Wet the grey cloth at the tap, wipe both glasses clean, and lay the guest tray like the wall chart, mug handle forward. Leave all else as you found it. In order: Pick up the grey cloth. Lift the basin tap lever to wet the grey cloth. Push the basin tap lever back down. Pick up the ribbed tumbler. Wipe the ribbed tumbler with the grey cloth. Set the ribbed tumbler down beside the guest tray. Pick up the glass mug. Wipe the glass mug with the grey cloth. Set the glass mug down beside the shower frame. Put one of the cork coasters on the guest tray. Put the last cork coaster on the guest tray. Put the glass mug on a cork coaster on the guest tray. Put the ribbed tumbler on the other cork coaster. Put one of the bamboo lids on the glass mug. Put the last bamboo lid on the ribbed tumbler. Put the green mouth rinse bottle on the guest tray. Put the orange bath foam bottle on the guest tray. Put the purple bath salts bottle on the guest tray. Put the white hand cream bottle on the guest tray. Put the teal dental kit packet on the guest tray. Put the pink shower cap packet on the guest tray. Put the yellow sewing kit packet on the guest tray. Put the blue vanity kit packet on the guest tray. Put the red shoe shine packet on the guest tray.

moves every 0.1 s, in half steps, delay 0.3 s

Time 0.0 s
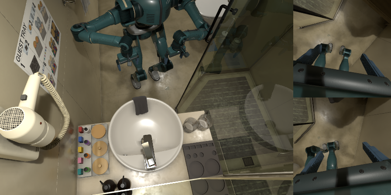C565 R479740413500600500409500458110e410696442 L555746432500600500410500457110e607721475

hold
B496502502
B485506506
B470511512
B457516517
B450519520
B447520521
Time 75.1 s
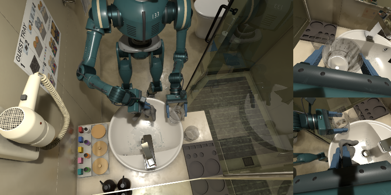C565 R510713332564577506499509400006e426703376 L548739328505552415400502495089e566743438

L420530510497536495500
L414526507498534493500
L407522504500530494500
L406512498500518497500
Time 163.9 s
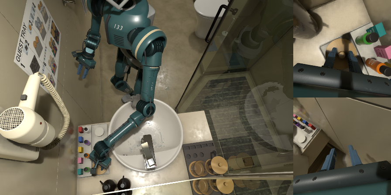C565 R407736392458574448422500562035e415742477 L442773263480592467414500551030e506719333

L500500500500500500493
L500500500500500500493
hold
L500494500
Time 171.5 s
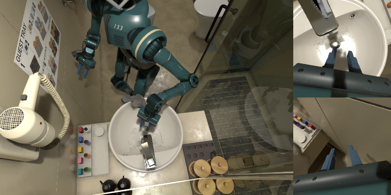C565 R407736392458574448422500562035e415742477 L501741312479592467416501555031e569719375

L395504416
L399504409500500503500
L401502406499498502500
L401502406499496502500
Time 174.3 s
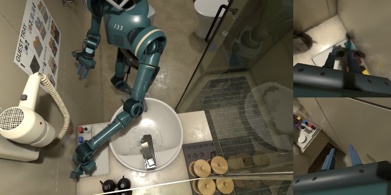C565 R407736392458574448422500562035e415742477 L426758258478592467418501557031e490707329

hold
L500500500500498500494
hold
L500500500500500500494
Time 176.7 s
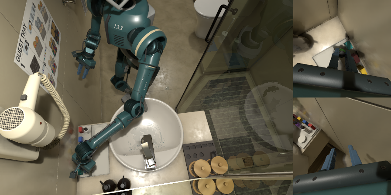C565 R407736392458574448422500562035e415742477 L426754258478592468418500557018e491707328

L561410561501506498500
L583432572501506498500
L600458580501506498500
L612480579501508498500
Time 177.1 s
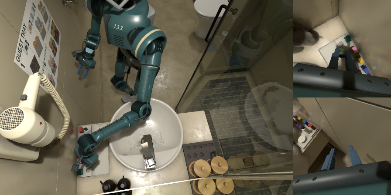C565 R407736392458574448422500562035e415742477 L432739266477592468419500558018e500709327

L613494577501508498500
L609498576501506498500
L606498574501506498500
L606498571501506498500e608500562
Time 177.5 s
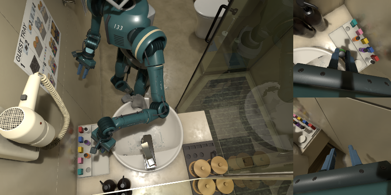C565 R407736392458575448422500562035e415742477 L453731282475592469422500563018e523713329

L608498568e592514580
L615500563501496498500e575530597
L623502557501488498500
L631504548501478498500e566518619
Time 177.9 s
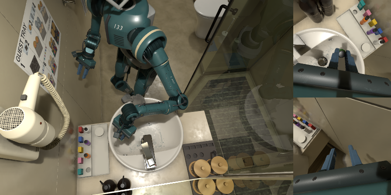C565 R407736392458575448422500562035e415742477 L476730298474592470425500566018e549713340

L637506535501470498500e571492620
L640506522501460498500e559486615
L642508510501452498500e533498605
L636508499500446497500
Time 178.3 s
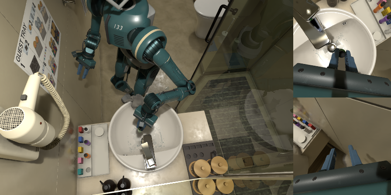C565 R407736392458574448422500562035e415742478 L502730309477592468418500558018e564719363

L628510490500442497500
L622510482501442498500
L616510479500440500500
L612510478500440500500
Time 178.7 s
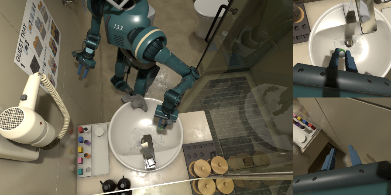C565 R407736392458575448422500562035e415742477 L531731311490592462403500526018e572718385

L608510477500440500500
L606510476501442498500
L605510477501442498500
L606510479500440500500
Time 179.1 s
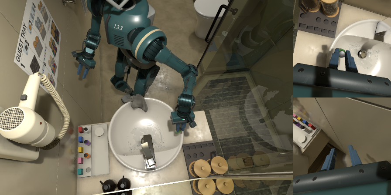C565 R407736392458574448422500562035e415742477 L556733306506592461402499482018e571720391

L606510479500440500500
L605510477501440498500
L602510477500442497500
L602516475500442497500e507480453
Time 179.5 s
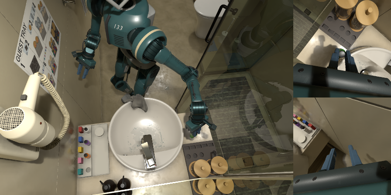C565 R407736392458574448422500562035e415742477 L578735301522592468418499442018e571719386

L600524468500440500500e503474442
L586540453501446498500e495474427
L564560436501456498500e487474414
L545568436501466498500
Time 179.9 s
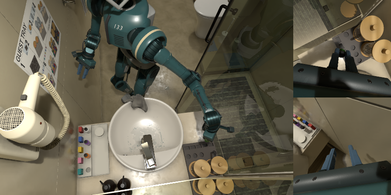C565 R407736392458574448422500562035e415742477 L600738296534592481450500413018e571717377

L526562451501478498500
L511546472500488497500
L505524488
hold
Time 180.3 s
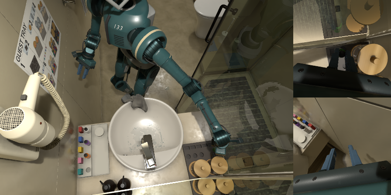C565 R407736392458575448422500562035e415742477 L613751283538592493478502402018e569711360

hold
hold
L497504500
L496508502502500501500
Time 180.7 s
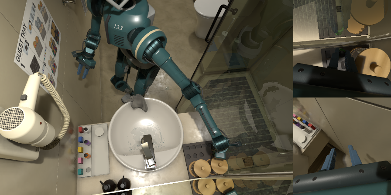C565 R407736392458574448422500562035e415742477 L614755281539592494481502402018e567710355

L499508502
L503506500
L503506500
L503506500
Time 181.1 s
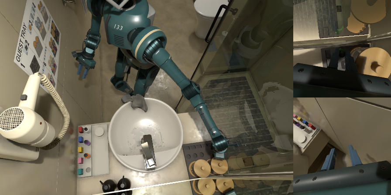C565 R407736392458574448422500562035e415742477 L613756281539592495481502402018e567710355

hold
L503504500
L501508498
L498510499
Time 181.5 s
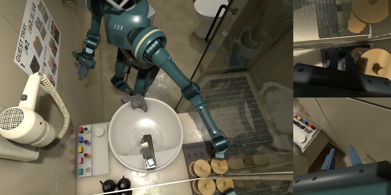C565 R407736392458574448422500562035e415742477 L614758281539592495481502402018e566710355

L497508500
hold
L502500501
hold
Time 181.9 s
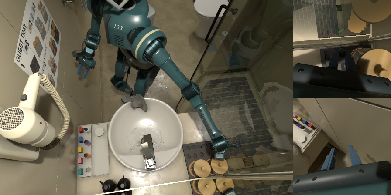C565 R407736392458574448422500562035e415742477 L614759281539592495481502402018e566710355

L500500500500500500510
L500500500500500500508
hold
hold
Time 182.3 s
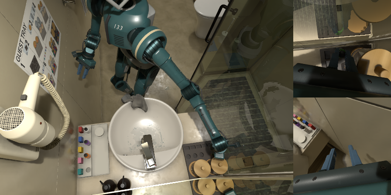C565 R407736392458574448422500562035e415742477 L614759281539592494481502402018e566710355

L499496502
L498470514
L492442530499500502500
L474428551497508500500
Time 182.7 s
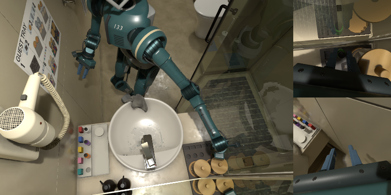C565 R407736392458574448422500562035e415742477 L614759281539592494481502402026e566710355

L451432566497516500500
L419452562499532502500e510532583
L391476546502546501507e501528575
L375494534503554500500e493526563
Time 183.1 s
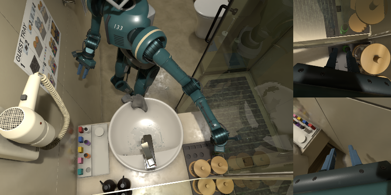C565 R407736392458575448422500562035e415742477 L610747289538592491477500403026e569713363

L371500526502558501500e491524550
L371504526502558501500e492520543
L370504525502558501500e494514534
L368504523503558503500e495508524
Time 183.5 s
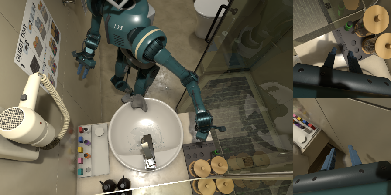C565 R407736392458574448422500562035e415742478 L586742299533592479446501416033e569719379

L368504523503558503500e496504517
L367504522500558503500e496504507
L364506522500558503500e497504495
L362506518502556501500e497502473
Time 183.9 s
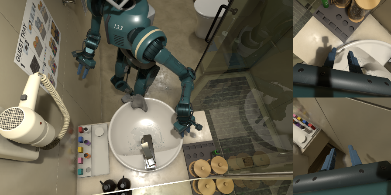C565 R407736392458574448422500562035e415742477 L559743304522592469416501446033e568723387

L359504510502554501500e493500454
L357504503500550503500e485500432
L358504496500546503500
L359504486500540503500
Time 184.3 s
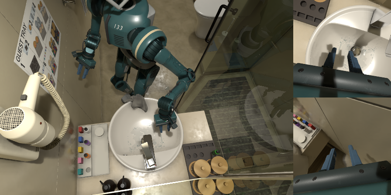C565 R407736392458574448422500562035e415742477 L530744309507593463401502485033e567723386

L360504478500536503500
L363504468500532503500
L365504460499528502500
L368504454499524502500
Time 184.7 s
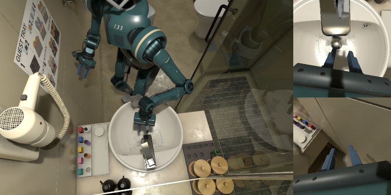C565 R407736392458574448422500562035e415743477 L500745307495593463401501516033e562723368

L370506448499520502500
L371504444499516502500
L373504442499514502500
L374504441497514503500
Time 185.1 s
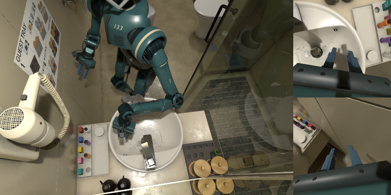C565 R407736392458574448422500562035e415743477 L472747299488593465406501535033e546722347

L371504441497516503500
L374504441499518502500
L381508444499518502500
L416520459497516503500
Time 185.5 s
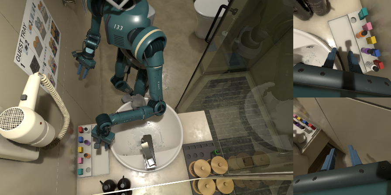C565 R407736392458574448422500562035e415743477 L445748287484593466410501544033e521722337

L454532476496514502500
L484524488
L494510495499502502500
hold
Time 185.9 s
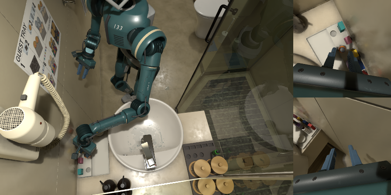C565 R407736392458574448422500562035e415742477 L424752277479593468416500555033e498717333

hold
L501516498
L498530499
L497536500
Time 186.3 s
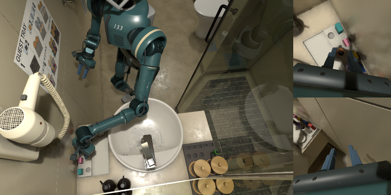C565 R407736392458574448422500562035e415742477 L423754276478592468418500557033e497717333

L497532500
L500520500
L500508500
hold
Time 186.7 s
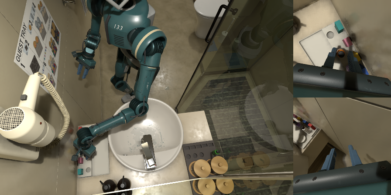C565 R407736392458575448422500562035e415743477 L423760276478592468417500556033e497718334

L500500500500500500494
hold
hold
L500500500500500500494
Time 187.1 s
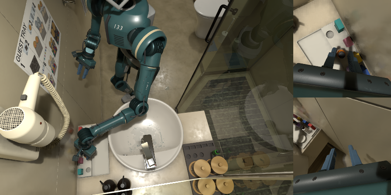C565 R407736392458574448422500562035e415743477 L423762276478592468417500557033e496719335

hold
L500500500500500500494
hold
hold
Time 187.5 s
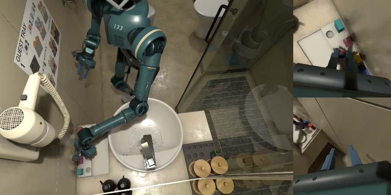C565 R407736392458574448422500562035e415743477 L423762276478592468418500557021e496719335

L500494500500500500494
L500470500
L500448500
L500460500
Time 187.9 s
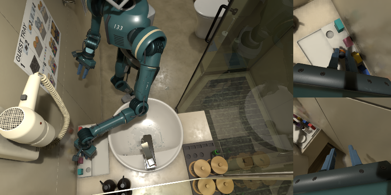C565 R407736392458574448422500562035e415743477 L423762276478592468418500557018e496719335

hold
L500500500
hold
L503494503
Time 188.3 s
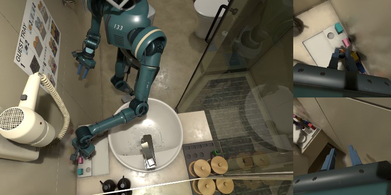C565 R407736392458574448422500562035e415742477 L423754276478592468417500556018e496717334

L519466511
L541438526
L568426544
L592432556
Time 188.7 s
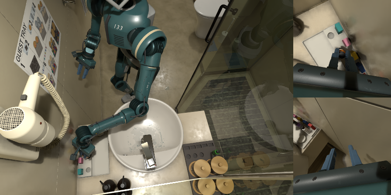C565 R407736392458575448422500562035e415743477 L423753277478592468417500557018e497717333

L612454560501498498500
L622476561503498497500
L625490564503498497500
L625494564504498498500
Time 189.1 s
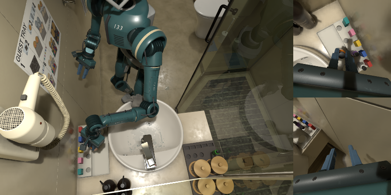C565 R407736392458575448422500562035e415743477 L439738286477592467417500556018e510718332

L626494562504496498500
L629494559503494497500e611498570
L632496549503488497500e595508588
L639498539503480497500e586510602
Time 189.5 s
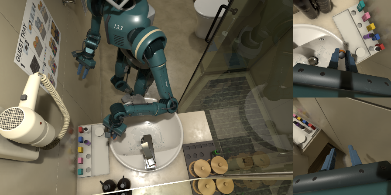C565 R407736392458575448422500562035e415743477 L465735300478592468417499555018e536719338

L642500523501472498500e589486602
L642500510500464497500e583472599
L643500492500456497500e553486589
L643502479500450497500e525502575
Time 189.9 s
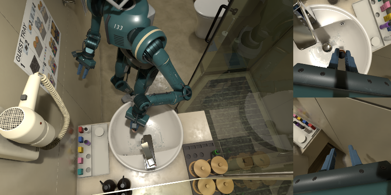C565 R407736392458575448422500562035e415742478 L494734309482593467411499546018e558720357

L637504465501444498500
L630504454500440497500
L621506449498440499500
L614506445498440499500
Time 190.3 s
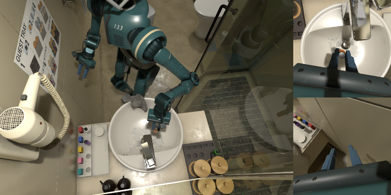C565 R407736392458575448422500562035e415742477 L524734307494593463401500515018e570718376

L610508444498440499500
L608506443498440499500
L607506444498440499500e499484459
L607508444498440499500e500480455
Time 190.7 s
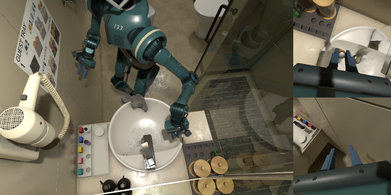C565 R407736392458574448422500562035e415742477 L549735296511593464404501472018e570719377

L608512446498440499500e495480451
L607522450498442499500e492480451
L601552466498454499500e494490471
L588580484498468499500e494504492
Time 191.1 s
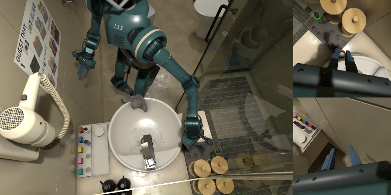C565 R407736392458574448422500562035e415742477 L572736284526592472425500434018e569716369

L559582499498482499500
L532570506
L513542506
hold
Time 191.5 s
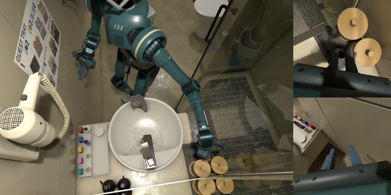C565 R407736392458575448422500562035e415742477 L592748278533592480448500415018e568714362

hold
hold
L494506500
L492510501
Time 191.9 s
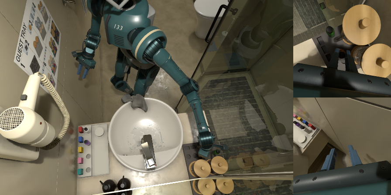C565 R407736392458574448422500562035e415742477 L594755278534592480449500414018e567716363

L497508500
L503506500
L503506500
L501504498
